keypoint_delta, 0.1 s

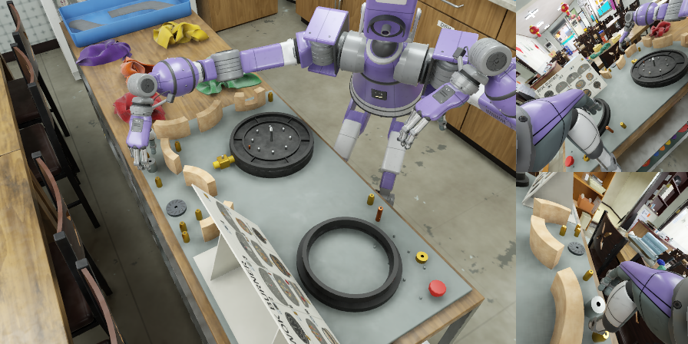R -373 908 929, 0 100 0, -19 0 -98, 52, tips 15 13 125, 24 80 125, 6 80 125, -10 40 66. L 376 720 798, 0 100 0, 94 0 34, 96, tips 15 12 123, 21 -106 124, 4 -106 125, -13 -107 122. Base. Camera 967, -3 73 69, 100 4 0

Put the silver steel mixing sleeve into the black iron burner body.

R500516500496500483502500516t500511500i500490500m500490500r500500499 L500500500500500500500500499 B500500500
